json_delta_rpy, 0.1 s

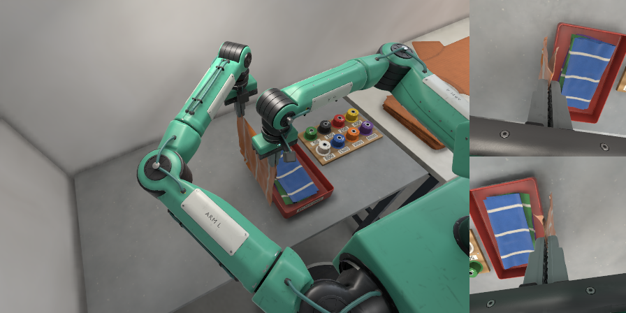R 447 128 343, 1 -1 -100, -1 100 -1, 2. L 672 127 347, 0 0 -100, 0 -100 0, 2. Base. Camera 87 360 957, 56 -18 -80, -42 -90 -9

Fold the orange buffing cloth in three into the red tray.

{"right": {"grip": 0.01}, "left": {"grip": 0.01}}
